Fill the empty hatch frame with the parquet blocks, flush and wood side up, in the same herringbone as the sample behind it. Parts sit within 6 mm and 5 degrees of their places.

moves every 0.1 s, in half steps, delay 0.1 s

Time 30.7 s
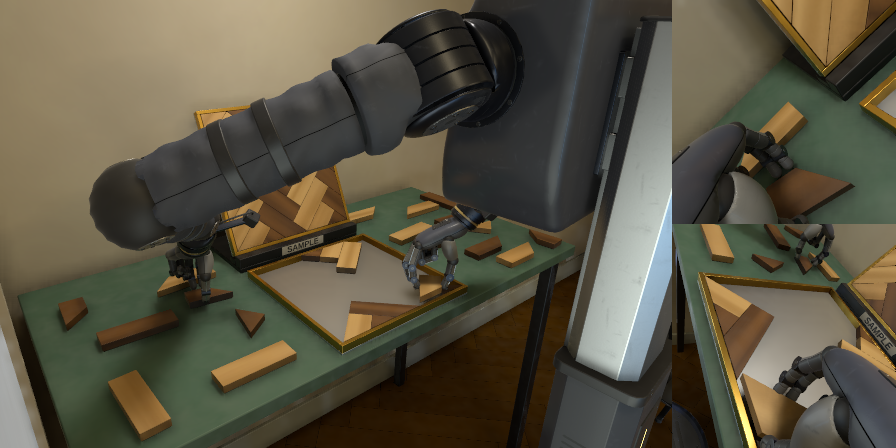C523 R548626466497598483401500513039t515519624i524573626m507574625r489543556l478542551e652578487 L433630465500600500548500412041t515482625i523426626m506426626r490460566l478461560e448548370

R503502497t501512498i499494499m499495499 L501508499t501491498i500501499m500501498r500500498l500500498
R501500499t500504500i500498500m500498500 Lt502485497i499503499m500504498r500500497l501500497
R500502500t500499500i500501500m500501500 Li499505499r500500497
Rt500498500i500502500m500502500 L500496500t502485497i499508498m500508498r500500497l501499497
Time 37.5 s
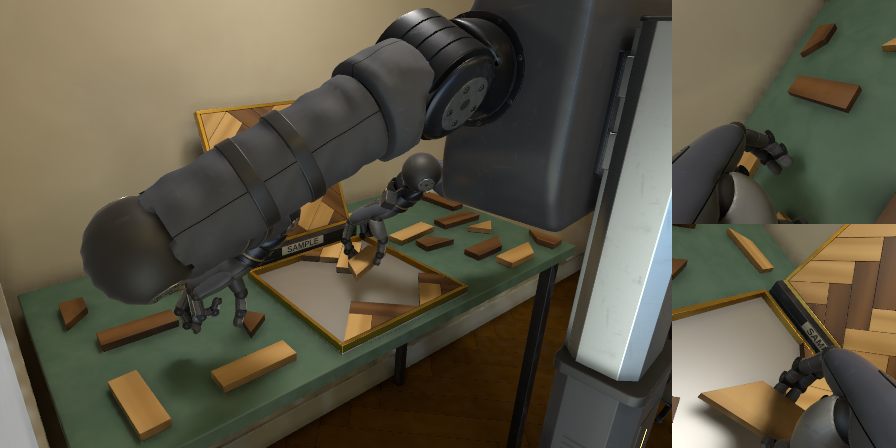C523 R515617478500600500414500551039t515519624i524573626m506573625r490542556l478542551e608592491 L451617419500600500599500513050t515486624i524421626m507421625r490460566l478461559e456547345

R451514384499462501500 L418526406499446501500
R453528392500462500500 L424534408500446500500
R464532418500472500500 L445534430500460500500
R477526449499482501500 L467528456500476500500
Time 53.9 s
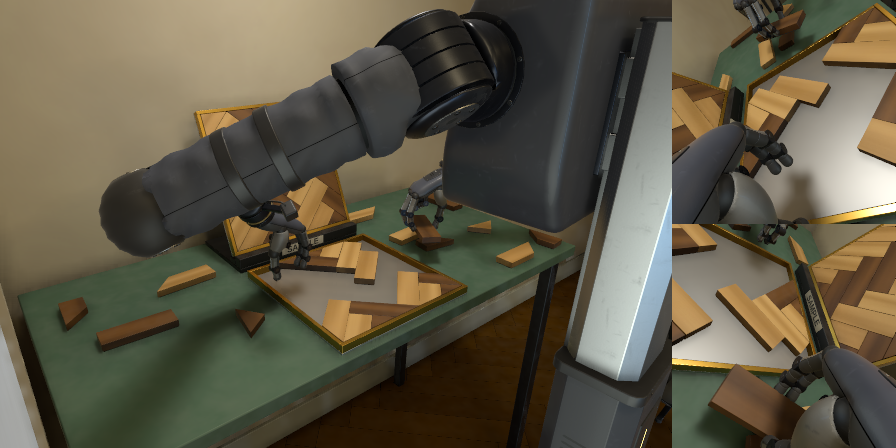C523 R552617517500600500401500483039t514519624i523574625m507574625r490542556l478541551e650543522 L474617465501600500444500417052t515487625i524420626m507420626r490460566l479461559e449550370

R431500398500432500500 L377500463500436500500
R431500398500432500500 L378500455500436500500
R429500397500432500500 L379502451500436500500
R429498397497434500500 L382506445500436503500
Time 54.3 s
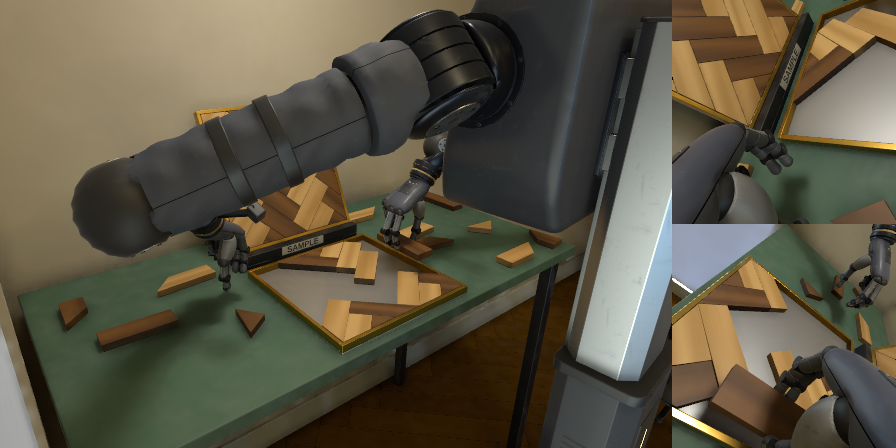C523 R537617495500600501422501437039t514519624i523574625m507574625r490542556l478541551e631557525 L447617457501600500489500401052t515487625i524420626m507420626r490460566l479461559e449544358

R432500397497434500500 L386514441500436503500
R432514397500432500500 L388526435500436500500
R434528401501436501500e360526466 L396536436500438500500
R449530426500452500500 L423536448500452500500
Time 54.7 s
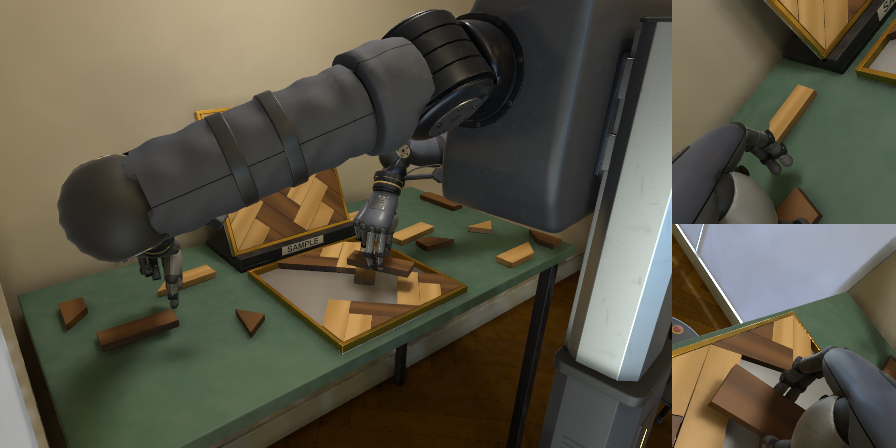C523 R522618473500600500462500408039t514519624i523574625m507574625r490542556l478541551e602566523 L422620444500600500535500406052t515487625i524420626m507420626r490460566l479461559e451541351

R470526453500470500500 L452528467500470500500
R489514479499486501500 L481514485499486501500
R500504494
hold
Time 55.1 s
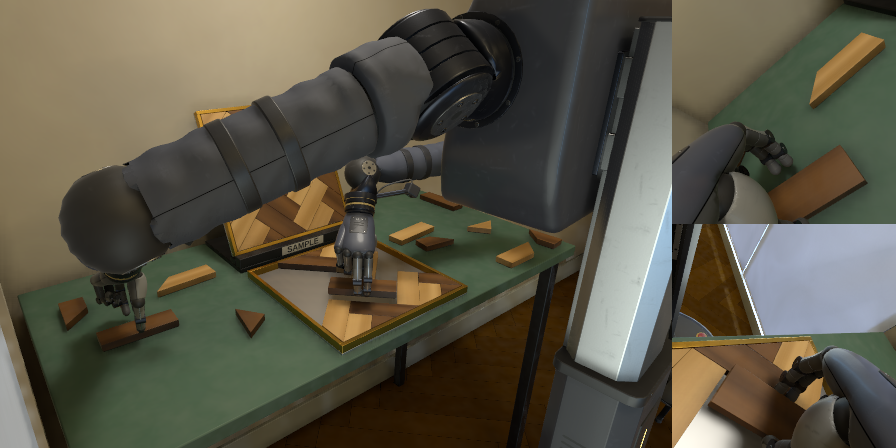C523 R514624461500600500487500401039t514519624i523574625m507574625r490542556l478541551e586569517 L410626436501600500558500418052t515487625i524420626m507420626r490460566l479461559e452543350

L501500501
L500504500
R500506500 L500512500
R500512500500502500500 L501522501t500496500i500504500m500505500
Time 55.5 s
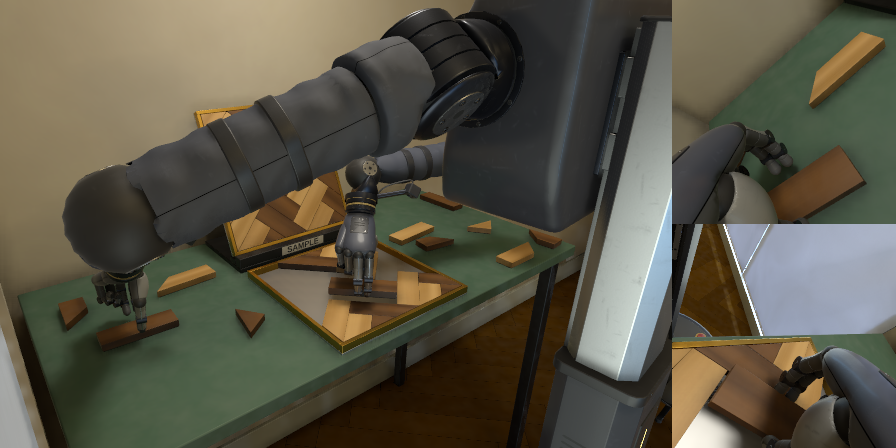C523 R514624462500600500487500401039t514519624i523574625m507574625r490542556l478541551e586569517 L410626436500600500558500418052t515487625i524420626m507420626r490460566l479461559e452543350

R501514501 L501524501t500488500i500512500m500512500
R500510500 L501522501t500488500i500512500m500512500
R501506499 Lt500499499i499500499m500500499
Rt502511498i500495499m499495498r500501500 L501508499t501492498i499500499m500501498r500500499l500500499
